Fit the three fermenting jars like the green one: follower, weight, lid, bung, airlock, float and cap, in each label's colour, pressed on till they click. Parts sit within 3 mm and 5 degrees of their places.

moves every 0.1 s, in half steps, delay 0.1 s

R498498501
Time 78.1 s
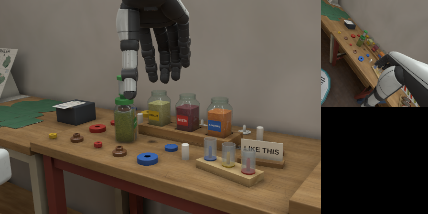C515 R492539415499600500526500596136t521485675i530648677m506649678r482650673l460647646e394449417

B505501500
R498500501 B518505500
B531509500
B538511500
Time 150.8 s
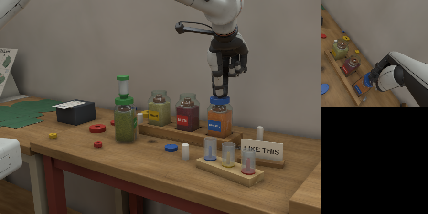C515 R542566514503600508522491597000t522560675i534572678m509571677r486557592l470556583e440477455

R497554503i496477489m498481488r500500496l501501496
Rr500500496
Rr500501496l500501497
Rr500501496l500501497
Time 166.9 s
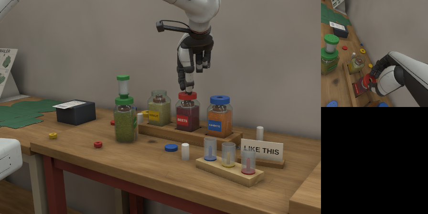C515 R519565532499600509492491599022t522543677i534585678m509587678r486557594l470556584e433472461

Rt500505500m500495500
Rt500506500i500494500m500494500
Rt500506500i500494500m500494500
Rt500506500i500494500m500494500
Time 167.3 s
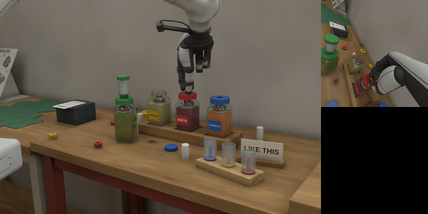C515 R519565532499600509492491599010t522548677i534579678m509580678r486557594l470556584e433472461

Rt500506499m500495499
R497502499t500506500
R497510499t500505500
R497518497t499504500
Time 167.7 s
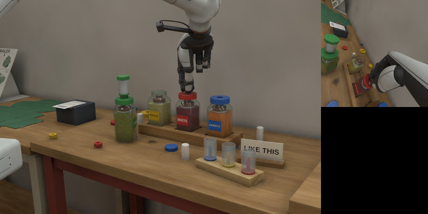C515 R519565532499600509492491599000t522555676i534573678m509574678r486557594l470556584e434472461

R497530497t500505498i499497499m500497499
R497542497t501517493i497491496m499492496r500501497l500500498
R497558497t503533485i495483492m498484491r500500496l501500496
R496562500t505543477i494477488m497478487r500500496l501501496
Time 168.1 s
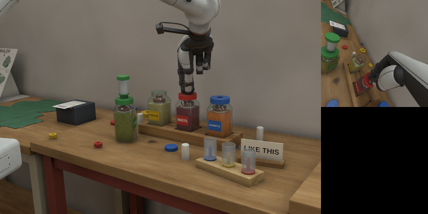C515 R519566531500600509492491599000t522560675i534573678m509573678r486557593l470556584e434472461

Ri494477489r500500496l501501496
R496552501r500500496l501501497
R499536503r500500496l501501497
R498520505r499501496l500501497
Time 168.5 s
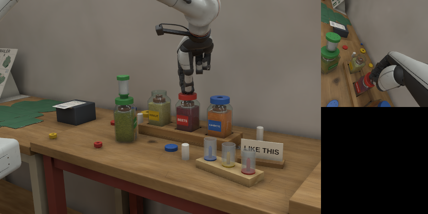C515 R519566531500599510492490599000t521564674i532573678m509572677r486557588l470557579e434473461

R498506505r499501496l500501497
R498494505r500501496l500501497
R497484503r500501497l500501497
R496478501t505535482i496480491m498483490r500501499l500500499
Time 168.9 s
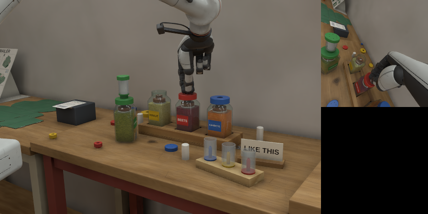C515 R519566532499600509492491599000t521564674i532573678m509571677r486558583l470558575e434473461

R497480499t503513493i499495496m499497496r500499503l501498503
R497490499t501488501i502514501m500514500r500499508l501498505
Rt501478503i502516500m501518501l501498509
Ri501515501m501517502r500500505l500499507
